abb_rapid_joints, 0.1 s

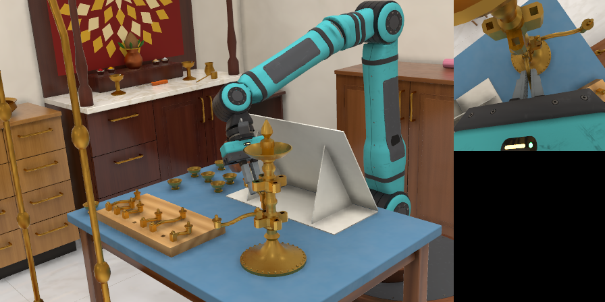R joints -17 -1 111 33 67 92, 588 281 157, -5 51 -86, 100 6 -2, 8. Base. Camera 1002 1486 642, -27 -92 -29, -95 30 -7
MoveAbsJ [-17.3,-1.4,111.4,32.9,66.9,91.7], vmax, fine, tool0;
g_MoveTo 8.2;
Set_base [0.0,0.0,0.0];

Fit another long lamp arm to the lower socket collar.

MoveAbsJ [-16.9,-1.3,111.8,34.7,67.2,90.1], vmax, fine, tool0;
g_MoveTo 0.2;
Set_base [-0.1,0.0,0.0];
